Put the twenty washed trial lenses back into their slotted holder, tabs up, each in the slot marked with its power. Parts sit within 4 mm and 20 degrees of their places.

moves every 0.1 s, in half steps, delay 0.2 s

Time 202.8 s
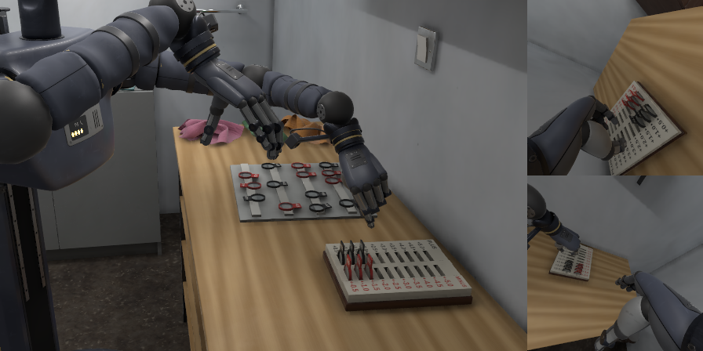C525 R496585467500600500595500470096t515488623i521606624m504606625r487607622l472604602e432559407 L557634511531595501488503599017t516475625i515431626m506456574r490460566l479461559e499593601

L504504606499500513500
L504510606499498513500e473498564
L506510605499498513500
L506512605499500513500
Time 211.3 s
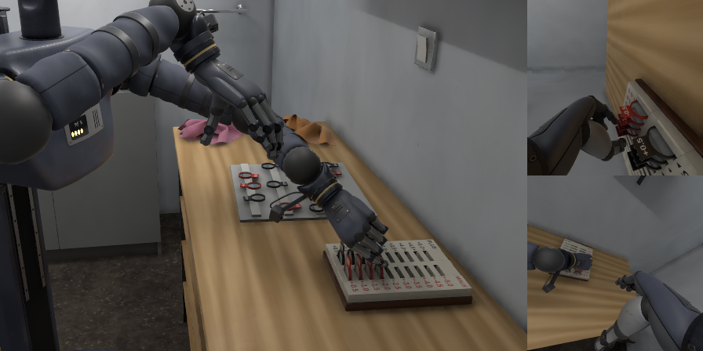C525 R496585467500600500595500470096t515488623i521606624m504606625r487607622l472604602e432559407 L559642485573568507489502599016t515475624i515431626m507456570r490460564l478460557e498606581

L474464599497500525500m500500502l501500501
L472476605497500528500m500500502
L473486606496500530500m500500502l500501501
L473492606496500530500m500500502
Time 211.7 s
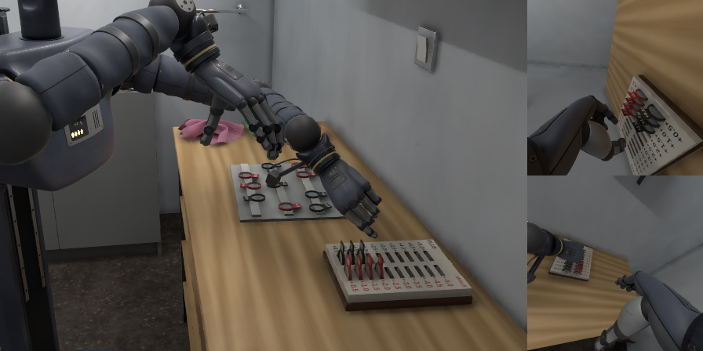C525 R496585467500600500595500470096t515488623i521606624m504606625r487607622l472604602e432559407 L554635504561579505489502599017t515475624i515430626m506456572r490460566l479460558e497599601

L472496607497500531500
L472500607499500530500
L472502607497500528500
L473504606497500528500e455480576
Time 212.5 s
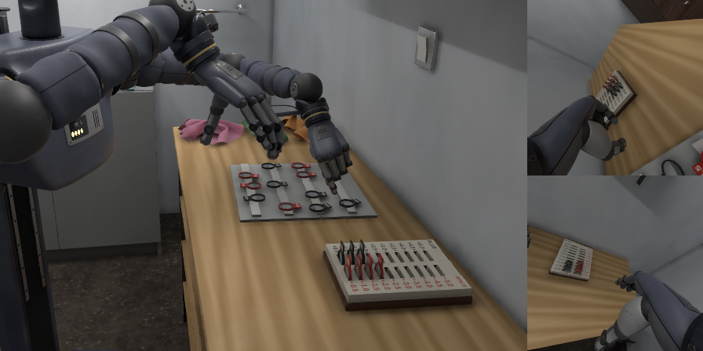C525 R496585467500600500595500470096t515488623i521606624m504606625r487607622l472604602e432559407 L541635547526597500488503599016t515475624i515430626m506457574r490460566l478461559e480592636

L473512606497500528500
L474514605497500528500
L473514603497500528500
L474516605497500528500
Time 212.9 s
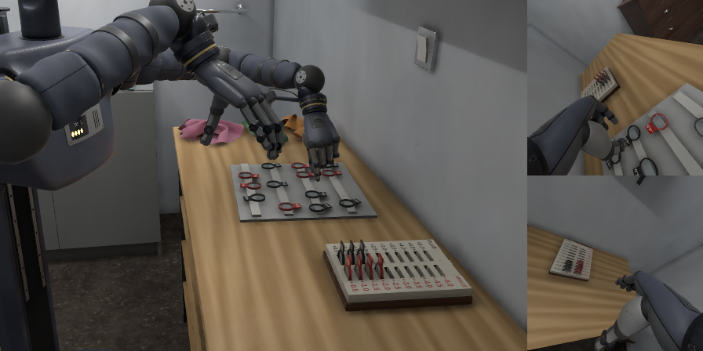C525 R496585467500600500595500470096t515488623i521606624m504606625r487607622l472604602e432559407 L534638572502600498488503599016t515475624i515430626m506457574r490460566l478461559e470590645

L474518605497500528500
L473518603497500528500
L473520603497500528500
L473522603497500528500
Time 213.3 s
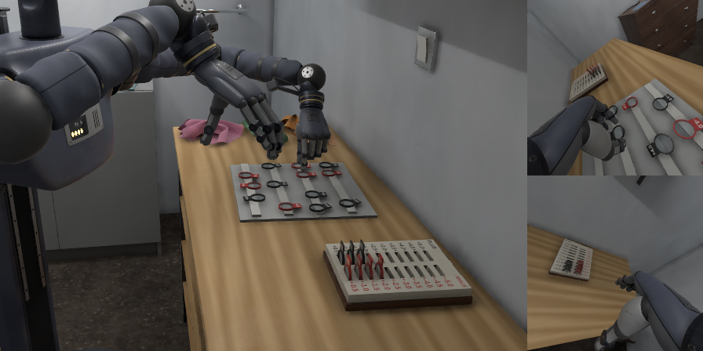C525 R496585467500600500595500470096t515488623i521606624m504606625r487607622l472604602e432559407 L528641592484599495487503599016t515475624i515430626m506457574r490460566l478461559e463588650

L474524602499500527500
L474526599499500527500e510502496
L479524583499502524500
L484522564499502518500
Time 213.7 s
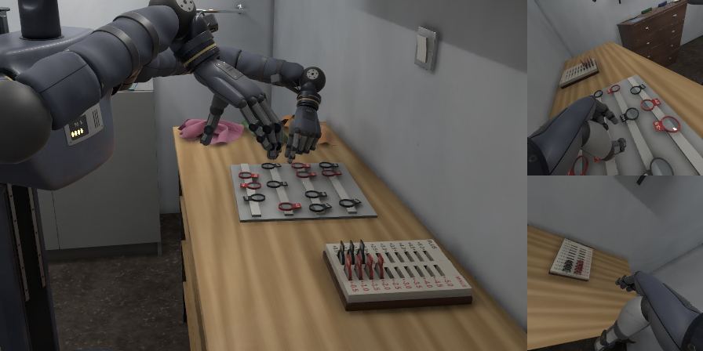C525 R496585467500600500595500470096t515488623i521606624m504606625r487607622l472604602e432559407 L521646614465593492486503599016t515475624i515430626m506457574r490460566l478461559e462589651

L487520541500500511500
L493514524501500507500
hold
L500502500
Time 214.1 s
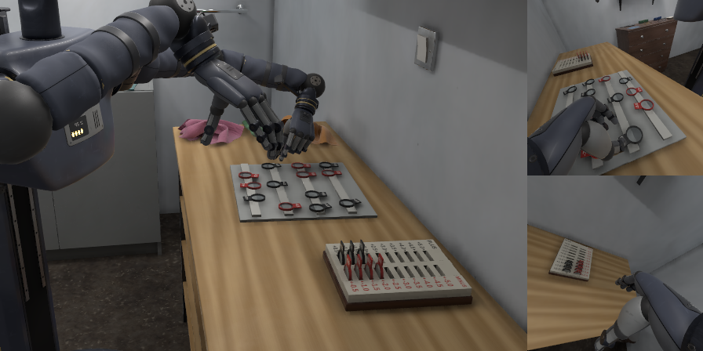C525 R496585467500600500595500470096t515488623i521606624m504606625r487607622l472604602e432559407 L517650626454588491486503599016t515475624i515430626m506457574r490460566l478461559e465591649

hold
L500500500
hold
hold
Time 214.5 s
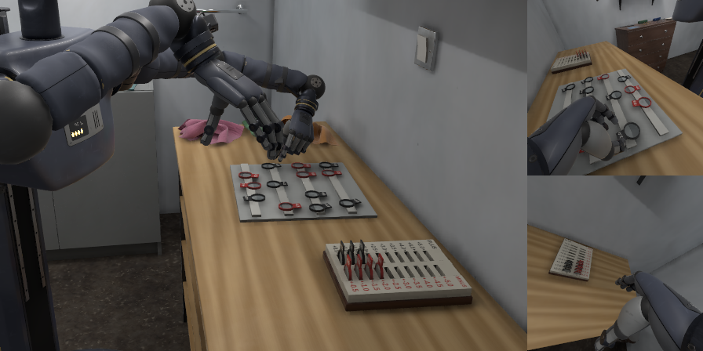C525 R496585467500600500595500470096t515488623i521606624m504606625r487607622l472604602e432559407 L517651627453588492487502599016t515475624i515430626m506457574r490460566l478461559e465591649

hold
L469504494t500496500i500506500
L441508489
L435518489t500496500i500506500
L448526490t499500500i500503499
L472526494t500496499i501506498m500500499r500500499
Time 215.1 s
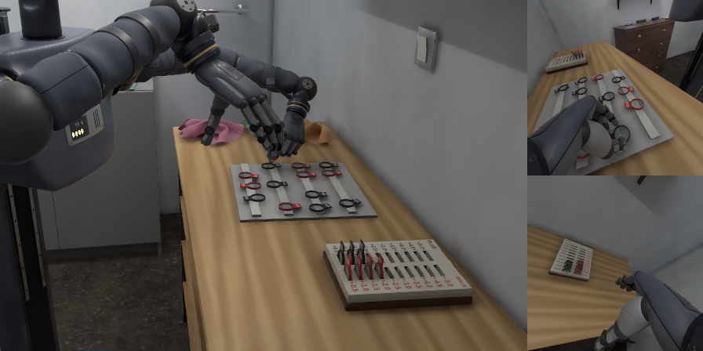C525 R495585467500600500595500470096t515488623i521606624m504606625r487607622l472604602e432559407 L506654625453588492487502599009t515471624i515436626m506456574r490460566l478461559e457587654

L493520499t500498500i500501500m500500501r500500501
L507512501t500498500i500502500m501500500r500499500
L513504501t500495499i500505499m500500497r500499498l501500498
L513498501t500499500i500499500m499500500r499500500l501500500
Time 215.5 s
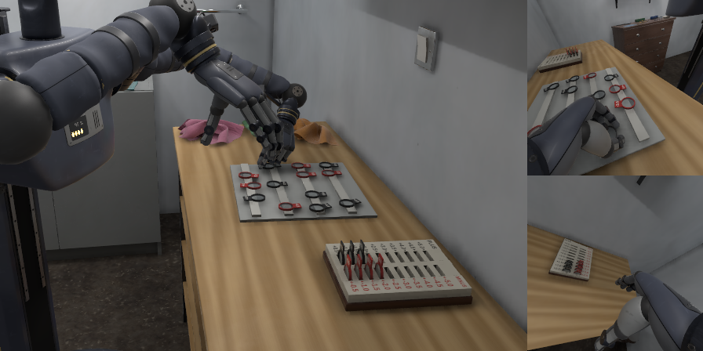C525 R496585467500600500595500470096t515488623i521606624m504606625r487607622l472604602e432559407 L505657625453588492487502599006t515469624i516439625m506457574r490460566l478461559e456587655

L511498500t500498500i500501500r500501500
L506492500t500497499i500502499m500500498r500500498l500500499
L503484500500498500500t500506501i499493501m500500501r500500501l500500501
L514474506500490500500t500510501i499489501r500500501
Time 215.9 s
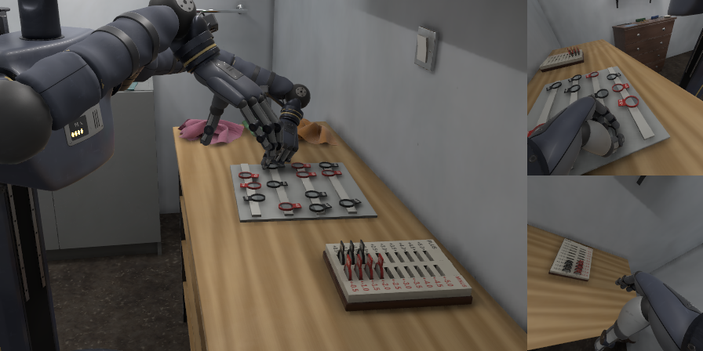C525 R496585467500600500595500470096t515488623i521606624m504606625r487607622l472604602e432559407 L507657625453588492487502599002t515466624i516442624m506457573r490460565l479461559e457588654

L533470510499484499500m500500502
L555478513499480499500
L562490514500480500500
L542498509500488500500
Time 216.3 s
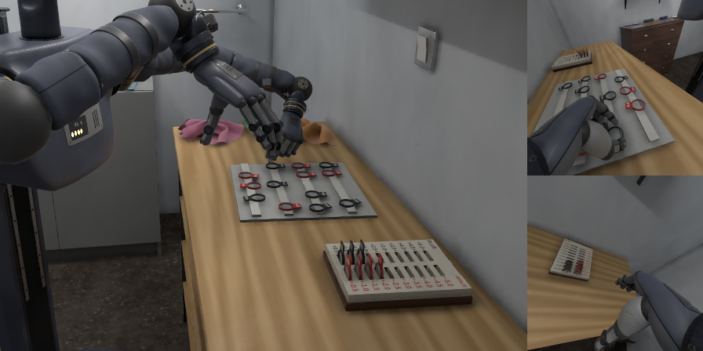C525 R495585467500600500595500470096t515488623i521606624m504606625r487607622l472604602e432559407 L516651627455588486474503597017t515475625i515431626m506456574r490460566l479461560e459588653

L516500504501496499500
L500500500
L497498500
hold
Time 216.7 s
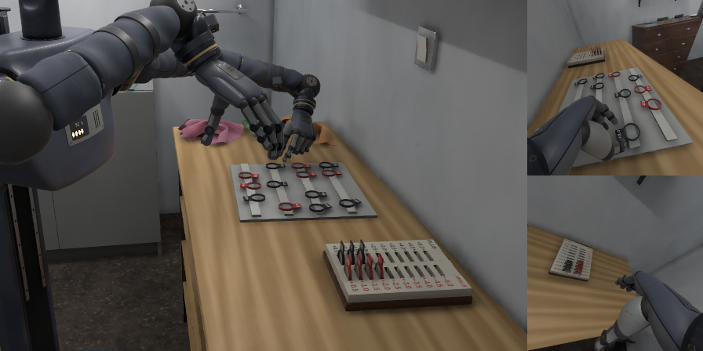C525 R496585467500600500595500470096t515488623i521606624m504606625r487607622l472604602e432559407 L519651628456588484471502596017t515476625i515431626m506456574r490460566l479461560e462590651

hold
hold
hold
L504520496500510503500
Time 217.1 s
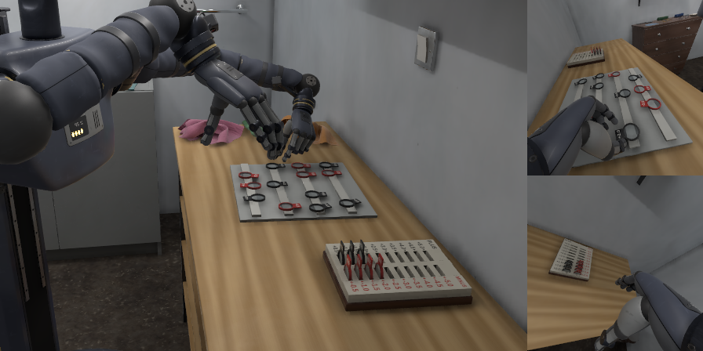C525 R496585467500600500595500470096t515488623i521606624m504606625r487607622l472604602e432559407 L519651628456588485471502596017t515476625i515431626m506456574r490460566l479461560e462590651

L508538494499518504500
L507536493499514504500
L503520497t500495500i500505500
L497508500501500499500t500494500
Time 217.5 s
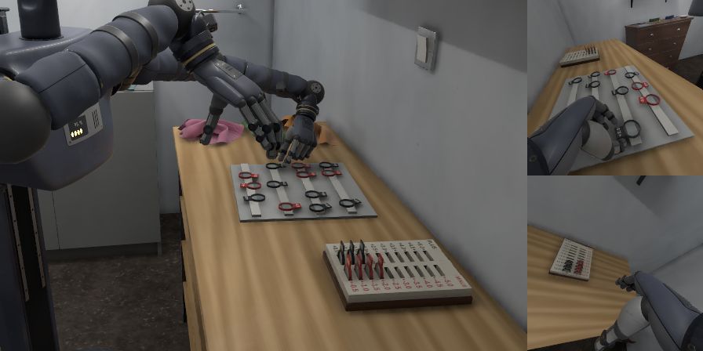C525 R496585467500600500595500470096t515488623i521606624m504606625r487607622l472604602e432559407 L521657627453587488479503598017t515476625i515431626m506456574r490460566l479461560e468595646

L497500500501500496500t500494500i500506500
Lt499497499i500503499
L501502501t500494498i501507498m500500497r500500498l500500498
Lt500495499i501505499r500500497
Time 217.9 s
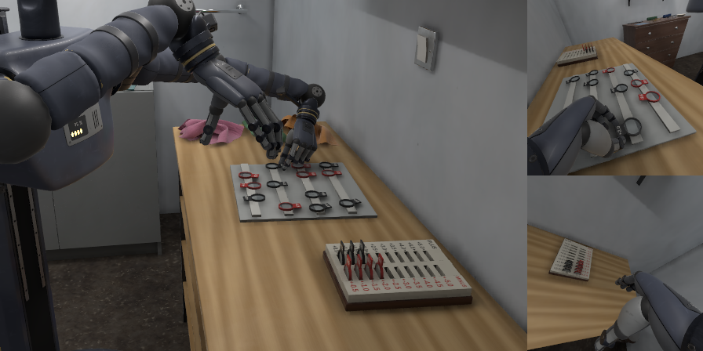C525 R495585467500600500595500470096t515488623i521606624m504606625r487607622l472604602e432559407 L520658627454588489480502598010t515471625i515436626m506457574r490460566l479461560e467595646

L500498500m500500497r500500497l501500497
L501492496m500500497r500500497
L501484490500500497500t500495499m500500497r500500497l501499498
L509472475500500494500m500500497r500499498l500499498
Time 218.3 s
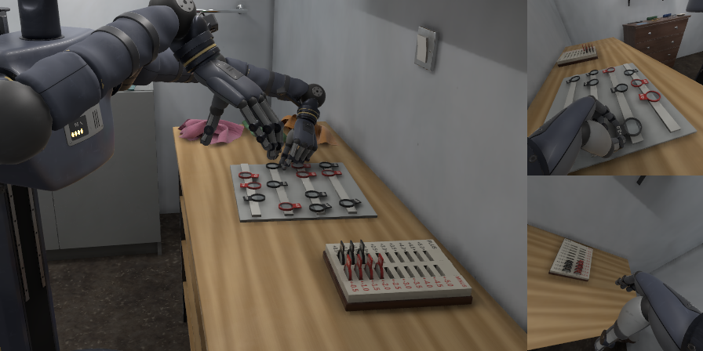C525 R496585467500600500595500470096t515488623i521606624m504606625r487607622l472604602e432559407 L521657627454588489480502598009t515470624i516437626m506456571r490460563l479461557e467595646

L516462456501500490500
L521456434503502486500
L527456414503502483500m500500499r500499499l500500499e503480503
L530460405503500483500
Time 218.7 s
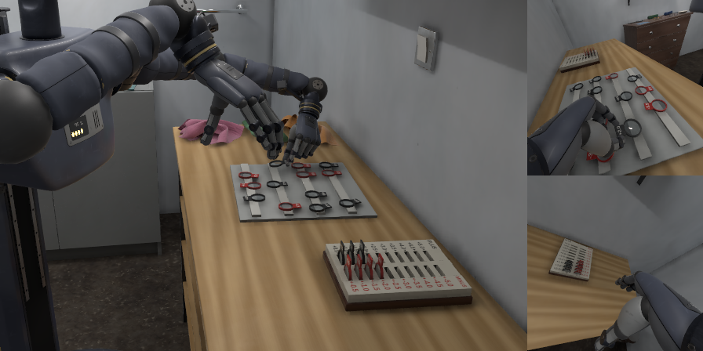C525 R496585467500600500595500470096t515488623i521606624m504606625r487607622l472604602e432559407 L525649615462592490481502598009t515470624i516437626m506456568r490459561l479460555e465592648

L531462404503500480500i500505498
L531466401503500480500r500500499
L531468401503502480500m500500499
L531470401503502480500
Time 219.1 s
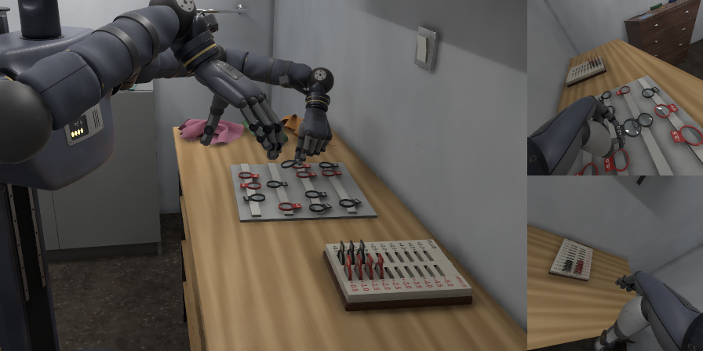C525 R496585467500600500595500470096t515488623i521606624m504606625r487607622l472604602e432559407 L532641594475597493482502598009t515470624i515437625m506456567r490459559l478460554e468590647

L531472401503500480500
L533474400503500480500
L533476400501502479500e540498463
L531478401501502479500
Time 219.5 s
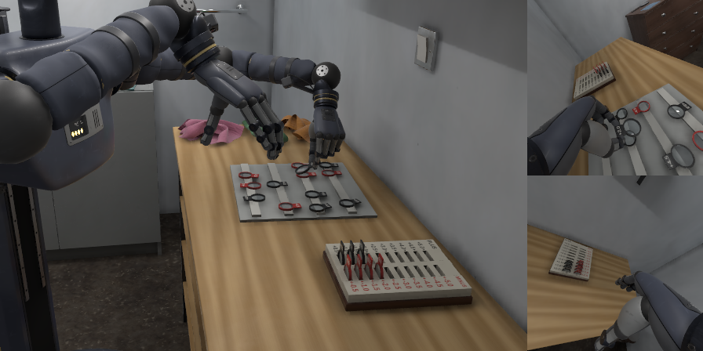C525 R496585467500600500595500470096t515488623i521606624m504606625r487607622l472604602e432559407 L539636576487599496483502598009t515470624i515437625m506456566r490459559l478460554e475591640

L531478401503502480500
L533482400503500480500t501494498i501506499l500499499
L533484400503500480500m500499499r500499499
L533486400501502479500t501493498
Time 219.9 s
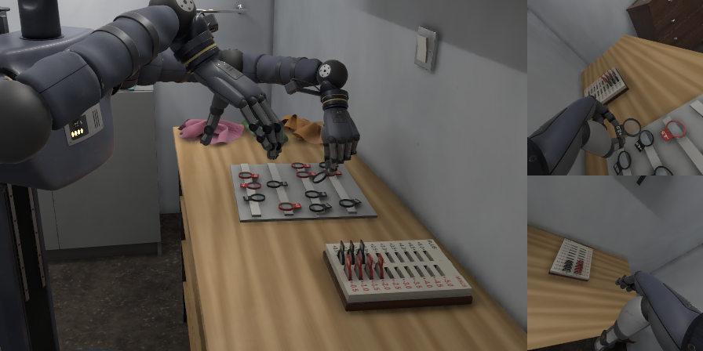C525 R496585467500600500595500470096t515488623i521606624m504606625r487607622l472604602e432559407 L547631552504600498484502599008t516470624i515437625m506456566r490459559l478459553e485591630

L533488400503502477500i501507498r500499499e541496434
L531490398503500477500m500500499e540492429
L531492398501500479500e535492428
L531498398501502479500
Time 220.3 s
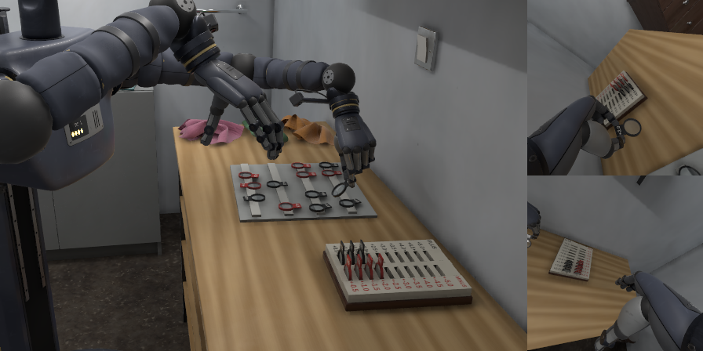C525 R496585467500600500595500470096t515488623i521606624m504606625r487607622l472604602e432559407 L555629530519598500486502599009t516470624i515437625m506455565r490457558l478459553e494590616

L533504400504502479500
L533512400503502480500
L531520404501502479500
L524532425501500482500
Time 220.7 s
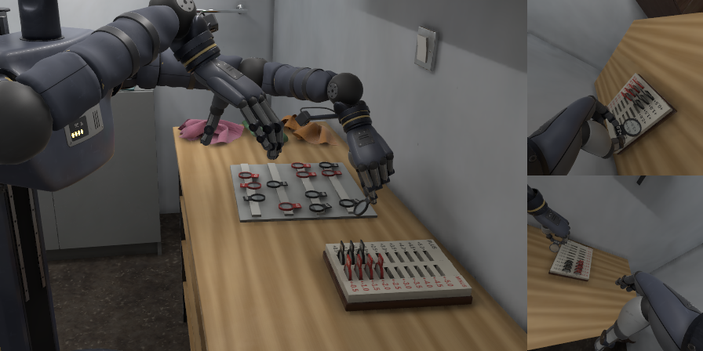C525 R496585467500600500595500470096t515488623i521606624m504606625r487607622l472604602e432559407 L563630508533594502488502599009t516470624i515437625m506455565r490457558l478459553e500590598

L517538449501500487500
L509536475
L503526492
L501514501
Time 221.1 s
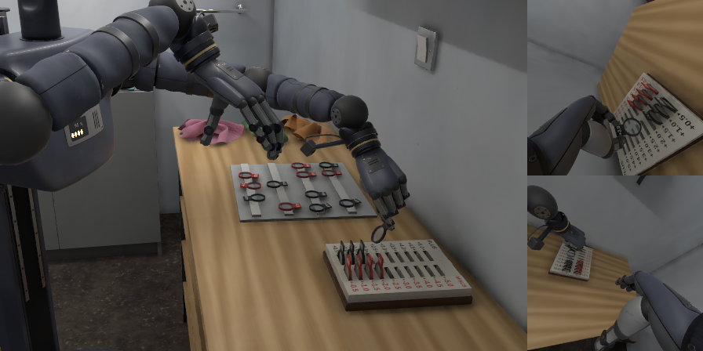C525 R496585467500600500595500470096t515488623i521606624m504606625r487607622l472604602e432559407 L566637498540592503488502599009t516470624i515437625m506455565r490457558l478459553e501593586

L500504500
hold
hold
hold
L497520500
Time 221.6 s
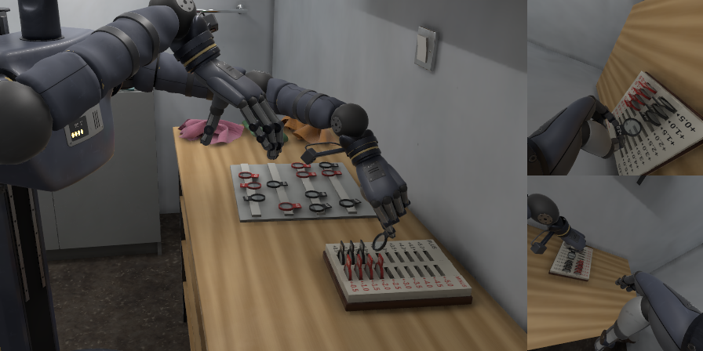C525 R496585467500600500595500470096t515488623i521606624m504606625r487607622l472604602e432559407 L566638498540591503488502599009t516470624i515437625m506455565r490457558l478459553e501594586

L494538500500500497500e497512503
L494534500
L497516500
L494508500
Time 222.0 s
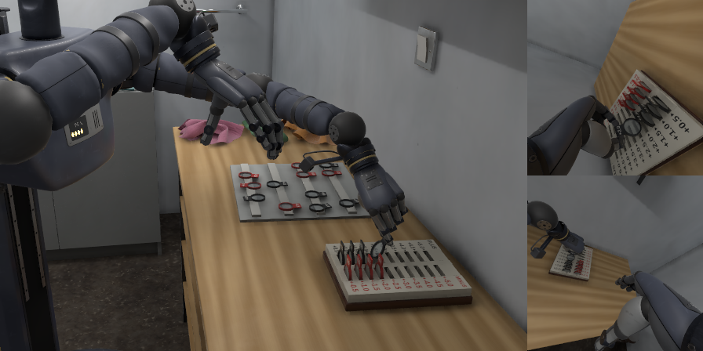C525 R496585467500600500595500470096t515488623i521606624m504606625r487607622l472604602e432559407 L566644498541591503488502599009t516470624i515437625m506455565r490457558l478459553e500596586

L490502499
L487498499
L483496500
L482498499
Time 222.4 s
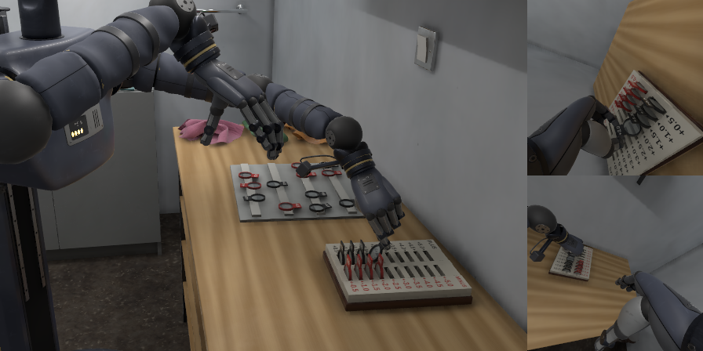C525 R496585467500600500595500470096t515488623i521606624m504606625r487607622l472604602e432559407 L564644498542591503488503599009t516470624i515437625m506455565r490457558l478459553e500597587

L483500497t500495499i500505499l500500499
L483506497t500498500i500502500l500500499
L483508497t500501500i500499500l500500501
L490506499t500502500i500498500l500500501
